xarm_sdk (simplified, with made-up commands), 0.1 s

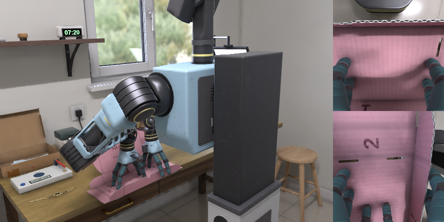R 390 -84 22, -13 0 -99, -99 0 13, 112, tips 19 -66 131, 19 66 131, -19 66 131, -19 -66 131. L 411 39 14, 0 0 -100, 0 100 0, 112, tips 18 66 131, 19 -66 131, -19 -66 131, -19 66 131. Base. Camera -535 673 584, 72 -65 -25, -67 -74 -3
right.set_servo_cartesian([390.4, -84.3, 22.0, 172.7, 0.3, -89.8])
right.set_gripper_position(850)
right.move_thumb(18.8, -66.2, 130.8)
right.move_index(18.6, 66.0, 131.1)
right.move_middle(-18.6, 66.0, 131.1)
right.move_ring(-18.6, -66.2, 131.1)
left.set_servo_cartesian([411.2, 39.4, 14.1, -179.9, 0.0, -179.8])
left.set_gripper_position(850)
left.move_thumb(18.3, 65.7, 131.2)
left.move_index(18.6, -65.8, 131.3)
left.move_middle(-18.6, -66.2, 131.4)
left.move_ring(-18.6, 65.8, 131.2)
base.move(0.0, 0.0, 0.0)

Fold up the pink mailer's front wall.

right.set_servo_cartesian([390.7, -84.5, 12.8, 170.1, 0.1, -89.4])
right.set_gripper_position(849)
right.move_thumb(17.8, -64.5, 131.5)
right.move_index(18.6, 64.6, 132.2)
right.move_middle(-18.6, 64.0, 131.9)
right.move_ring(-18.6, -65.3, 131.2)
left.set_servo_cartesian([410.6, 40.1, 19.8, -180.0, -0.5, -180.4])
left.set_gripper_position(779)
left.move_thumb(18.3, 59.7, 131.2)
left.move_index(18.6, -56.8, 132.3)
left.move_middle(-18.6, -59.2, 131.4)
left.move_ring(-18.6, 56.8, 132.2)
base.move(0.1, -0.1, 0.0)
